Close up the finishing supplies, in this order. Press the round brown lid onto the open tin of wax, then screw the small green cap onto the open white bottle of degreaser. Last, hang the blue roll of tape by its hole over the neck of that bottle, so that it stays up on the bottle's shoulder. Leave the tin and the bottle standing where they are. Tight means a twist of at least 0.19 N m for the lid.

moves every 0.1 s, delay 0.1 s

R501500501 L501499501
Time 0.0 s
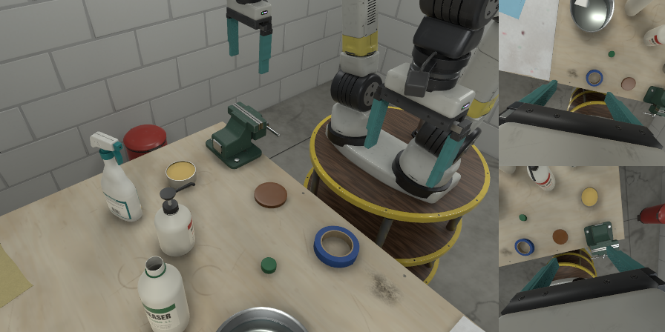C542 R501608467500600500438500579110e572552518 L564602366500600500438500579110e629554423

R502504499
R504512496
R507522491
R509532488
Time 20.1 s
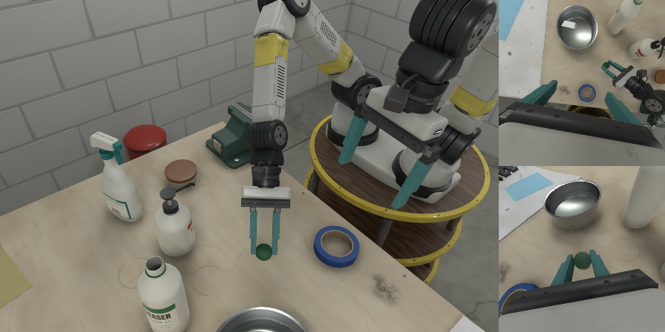C542 R509677374498571429400500503037e524576491 L551612363480598493445495583110e631554425

R468461487499499500500 L464524492493506517500
R468462487 L465524492492506517500
R467462486 L465524492492506517500
R467462486500499500500 L465524492493506517500
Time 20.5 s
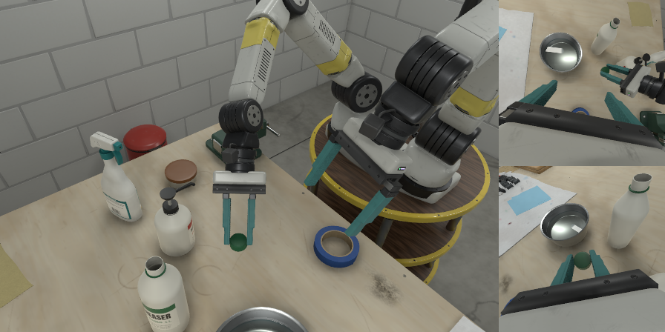C542 R494660368499570429400500501037e522577493 L535623359456589486454491588110e632554425

R467463487 L464524492493506517500
R466464486 L464523492493505517500
R465467485 L466523492493505517500
R466477485 L471520493493505515500
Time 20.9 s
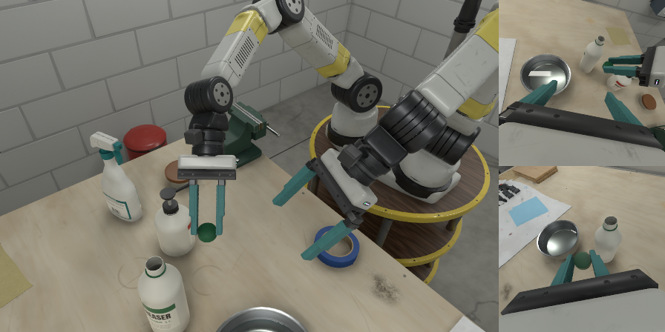C542 R479644362500571429400500500037e519581487 L518634355434574483464490593110e628555420

R467486486 L475518493494504513500
R472491487499499500500 L477515495495503512500
R483495487 L483511496496503510500
R492499487 L488508497497502507500
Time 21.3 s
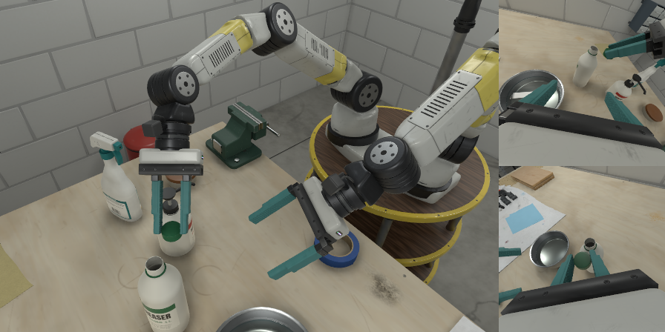C542 R465637355501571429400501499037e515591476 L506643353420558482472491596110e627561406

R495500488 L490506499498502506500
R495500488 L490506500498502506500
R494501488 L490506498497502506500e488509489
R496501488 L484508498496503508500e479509490
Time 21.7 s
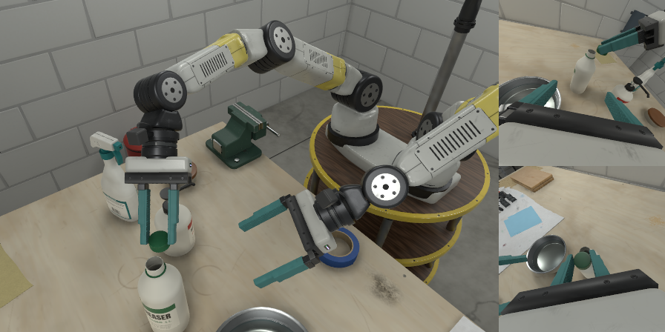C542 R461637349501570429400501499037e514598468 L501647351415550483476492597110e630569392

R499501485 L476515494495504512500e467516484
R501501486 L470519493493505515500e457523481
R501501493 L470520492493504515500e455528480
L474517495494504513500e460528482
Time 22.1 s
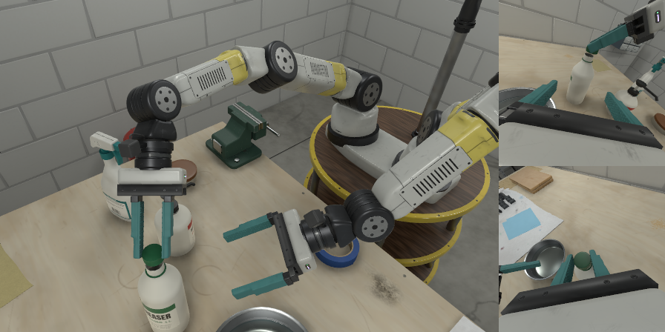C542 R460638343501570429400501499037e515606458 L491654349407534486483495598110e617575387

L482513498495503510500e468523488
L489507499497502507500e478516494
R502500502 L495502500
hold
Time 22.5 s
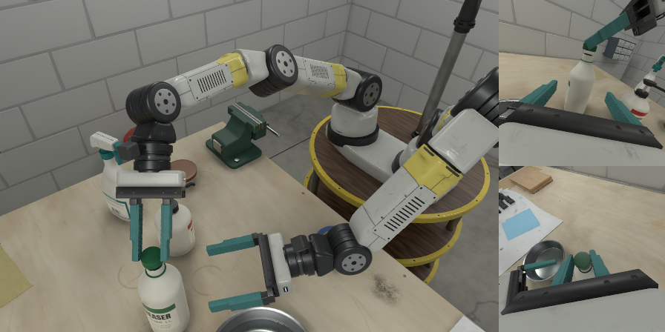C542 R459638342501570429400500499037e515607457 L482660347402518488488500599110e604584382

hold
hold
hold
R502499503 L501499502
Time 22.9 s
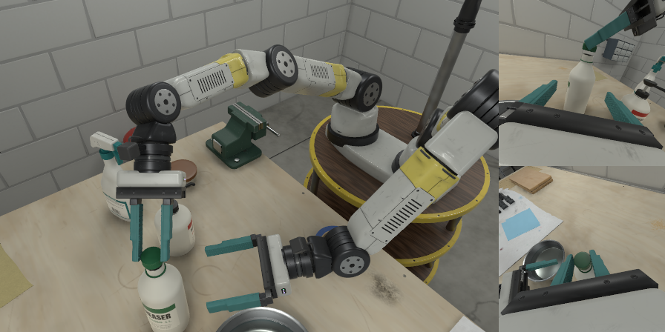C542 R459638342501570429400500499037e515607457 L481660347402517489488500599110e604584382

R503500503 L501498502
L501498502
hold
hold
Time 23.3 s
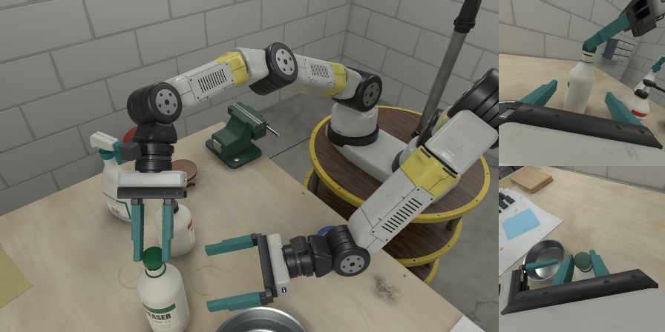C542 R460638342501570429400500499037e515606458 L482660347402517488488500599110e604584382

hold
R501503502500500501500 L495505500e489506500
R500506502 L488511499e479511500
R500505502 L479517499e472517498
L474521497e467522499
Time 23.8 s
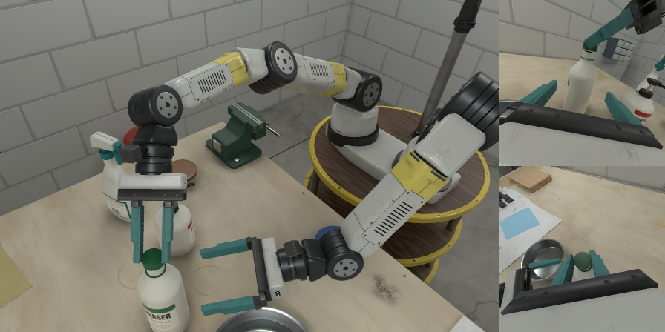C542 R459640342500570429400500499037e515606458 L478663347402517489489500599110e600586382

L472519497e468524499
L471514497e470522502
L471507497e471518506
L472502498
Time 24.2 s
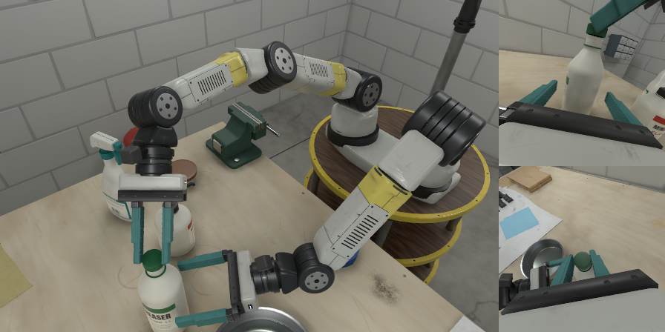C542 R459640342500570429400500499037e515606459 L465671345402517489489500599110e587595383

L478499498
L484498498500499500460
L492499499500499500460
L497499501500500500460
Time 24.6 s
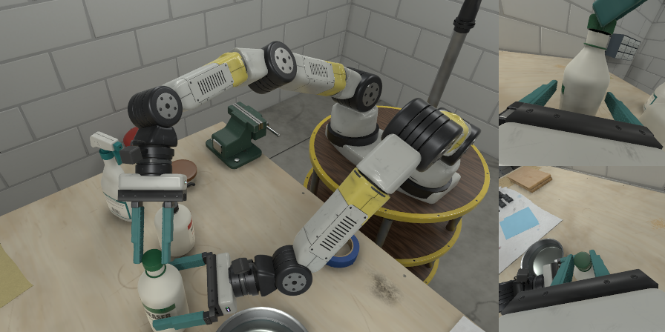C542 R459640342500570429400500499037e515606459 L455671344402517488488500599110e579599384

hold
hold
L501499501499500500460
L501499501499500500490
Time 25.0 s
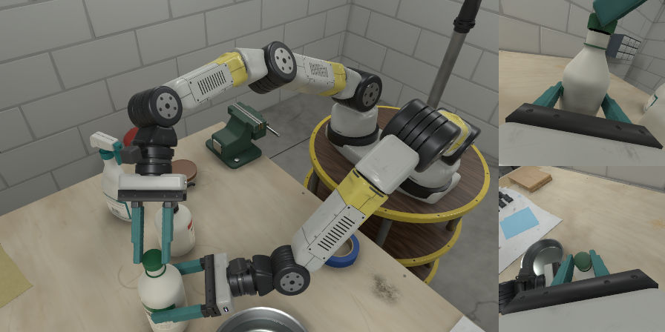C542 R459640342500570429400500499037e515606459 L455671344402518488488500599083e579600384

L501499501500500500490
L501499501500500500490
hold
hold
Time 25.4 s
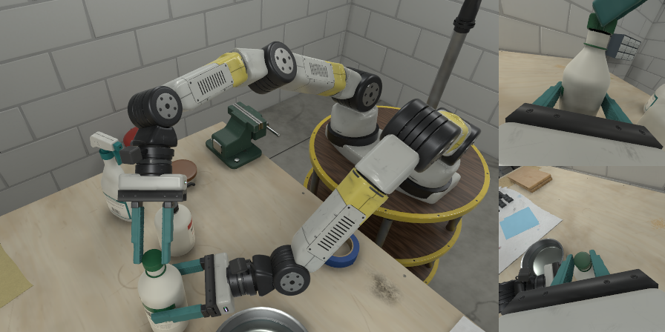C542 R459640342500570429400500499037e515606459 L455671344402518488488500599083e579600384

hold
L501499501
hold
R501501502
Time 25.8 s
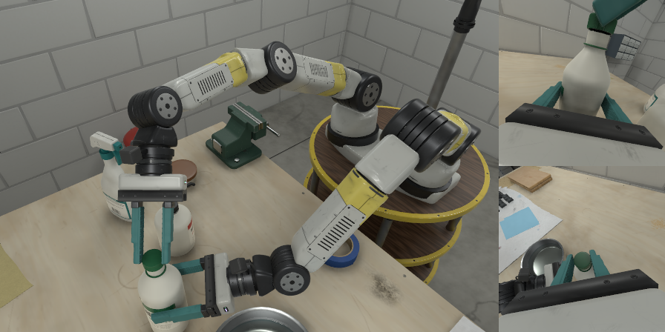C542 R459640342500570429400500499037e515606459 L455671344402518488488500599083e579600385

R501503502
R502504501
R502504501
R501504502
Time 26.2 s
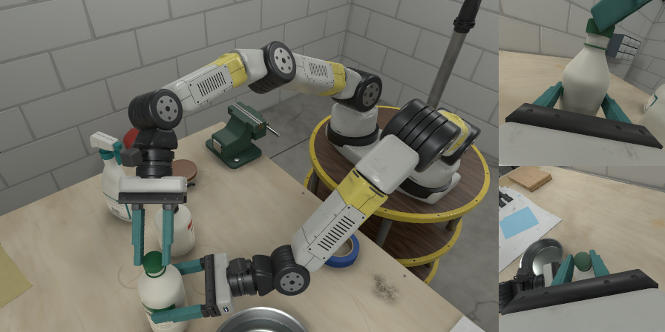C542 R460642342500570429400500499037e514606459 L455671344402518488488500599083e579600384

R501504502
R502504502
R502504502
R501505502
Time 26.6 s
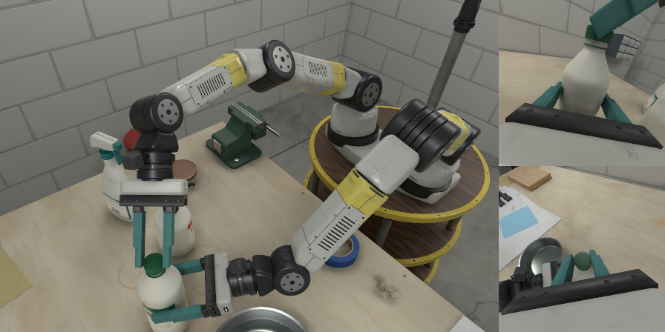C542 R459643342500570429400500499037e514605460 L455671344402517488488500599083e579600384

hold
R501500501500500500500
hold
hold
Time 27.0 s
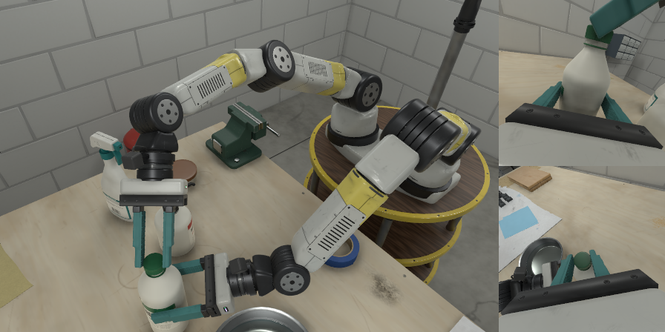C542 R459643342500570429400500499037e514606460 L455671344402518488488500599083e579600384

hold
hold
hold
R501500501501510500500
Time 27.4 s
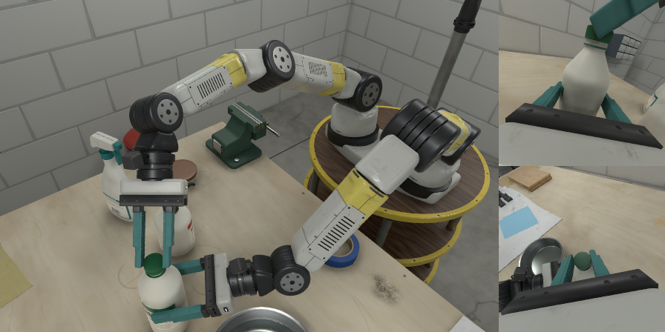C542 R459643342500570429400500499037e514606460 L455671344402517488488500599083e579600384

R500500501501520500500
R500500502500525500500
R500500502501526500500
R500501502501527500500
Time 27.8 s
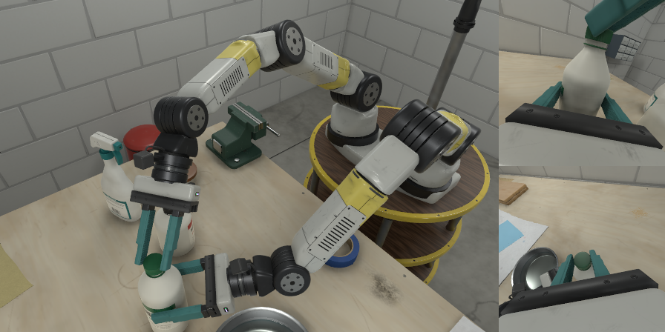C542 R459643342479570432404500529037e519594464 L455671344402517488488500599083e579600384

R500501502501528500500
R499501503501528500500
R499501503501528500500
R499501503501528500500
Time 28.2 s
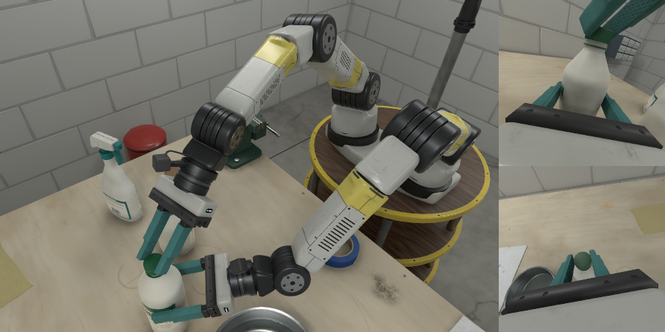C542 R458643343453570446425500566037e536585455 L455671344402517488488500599083e579600384

R499501503501528500500
R499500504501529500500
R500500504501528500500
R500500503501523500500
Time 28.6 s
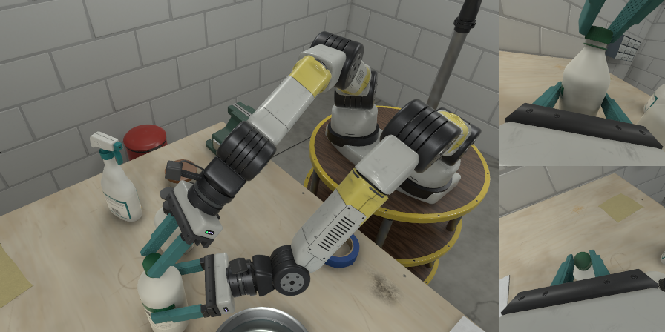C542 R457643343435571471459500591037e548591440 L455671344402517488488500599083e579600384

R501500503500518500511
R502500503500510501500
hold
R501500502500501500500
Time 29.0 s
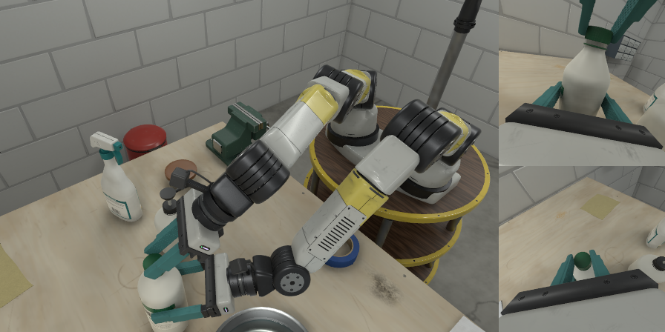C542 R458643344430570486480500598037e549606430 L455671344402517489488499599083e579600384

hold
hold
R501499503500498500500
R501499502500490500500
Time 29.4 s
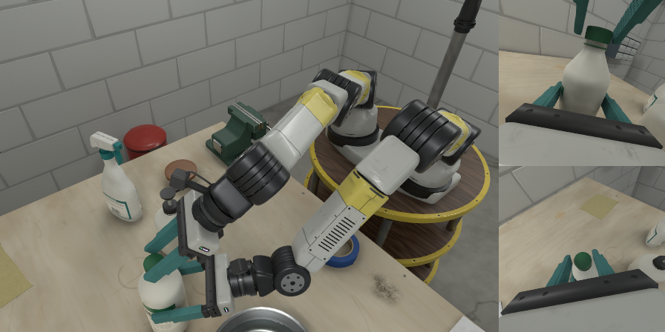C542 R457644344430571486481500598048e548608429 L455671344402517489488499599083e579600384

R502500501500482500500
R502499501500475500500
R502500501500470499500
R502500501500468499500
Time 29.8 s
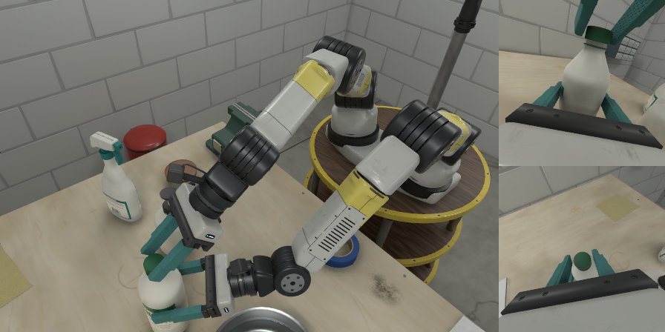C542 R458644343437571467452499588048e549593438 L455671344402517489488500599083e579600384

R502499500499468499500
R503499500499468499500
R503498500500468499500
R502498500500467499500
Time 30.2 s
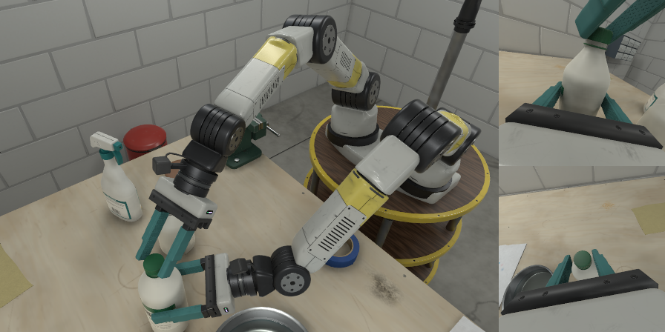C542 R459644343460571442417499556048e536585455 L455671344402517489488500599083e579600384

R501498501499467499500
R501498502499471499500
R501499502499477499483
R501500501499486500500
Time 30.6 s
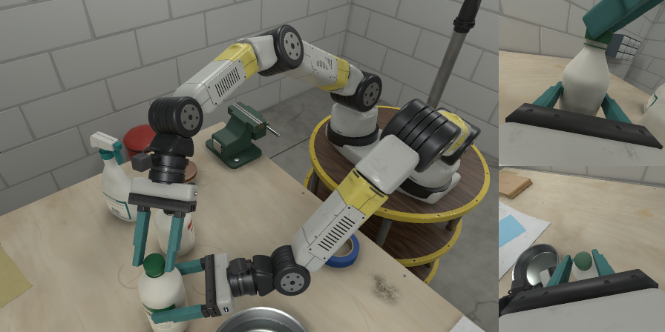C542 R460644342490571431401500514048e519596462 L455671344402517488488500599083e579600384

R501500502499494500500
hold
R501499502
hold
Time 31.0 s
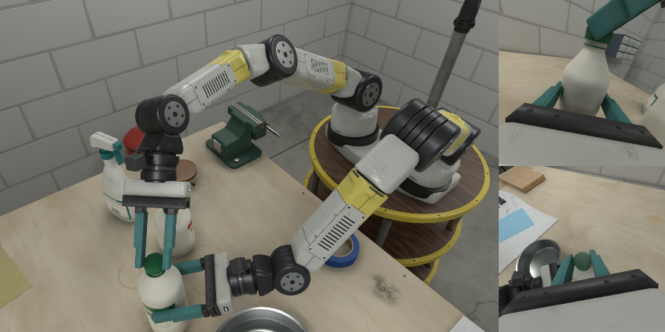C542 R459644342496571429400500505037e515602461 L455671344402517488488500599083e579600385

R501499502500501500492
R501499502500508500500
R500499502501517500500
R500500502501523500500
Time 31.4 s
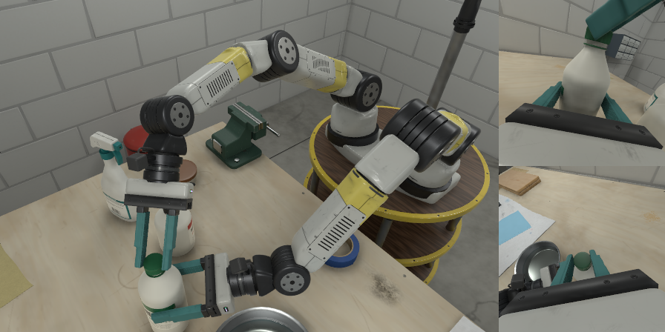C542 R459644342490571430401500514037e516600462 L455671344402517489488500599083e579600385

R500500502500527500500
R499500503500529500500
R499500503500529499500
R499500503500529499500
